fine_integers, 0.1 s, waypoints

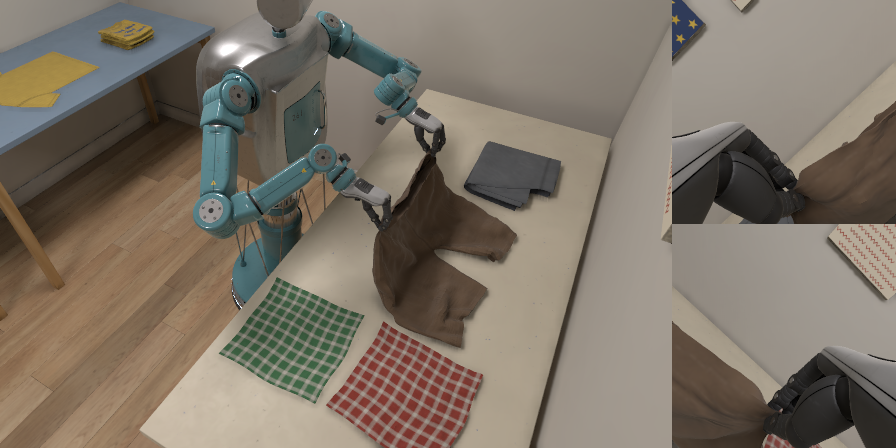R 519 -248 1004, 34 0 -94, 94 0 34, 0, tips 16 36 124, 22 49 125, 5 46 125. L 520 96 1003, 34 0 -94, -94 0 -34, 0, tips 16 -34 124, 21 -46 124, 3 -43 123. Base. Camera 833 -1048 1852, -35 62 -71, 87 49 0
51909,-24843,100416,20371,20268,3546,0,1628,3553,12442,2243,4934,12534,472,4558,12479,52009,9618,100317,-20291,20378,-3575,0,1621,-3443,12414,2101,-4647,12435,338,-4317,12340,0,0,0

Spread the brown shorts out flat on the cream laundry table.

48361,-24834,97293,20407,20319,3471,0,1880,6807,10940,1801,2789,11429,530,3755,11944,48492,9698,97201,-20332,20408,-3486,0,1904,-6464,10997,1765,-2743,11358,555,-3677,11942,-11,7,2
